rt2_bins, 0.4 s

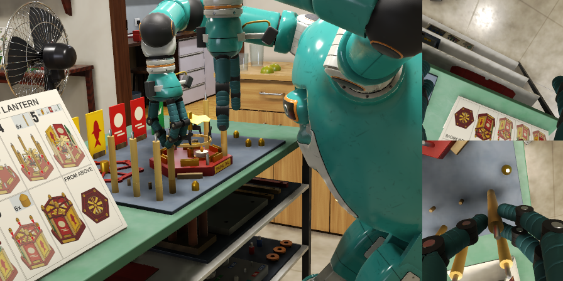R 444 49 130, -4 3 -100, -75 66 5, 8, tips 0 -13 145, 12 13 146, -12 10 147. L 327 354 254, 0 1 -100, 11 99 1, 126, tips 0 75 145, 12 -74 147, -12 -74 147. Base. Camera 355 1257 445, 0 -97 -26, -100 1 -4

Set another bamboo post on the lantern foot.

0 128 128 128 128 128 128 255 128 131 126 128 126 127 128 125 127 128 128 128 128 128 128 0 128 128 128 128 128 128 128 128 128 128 128 128
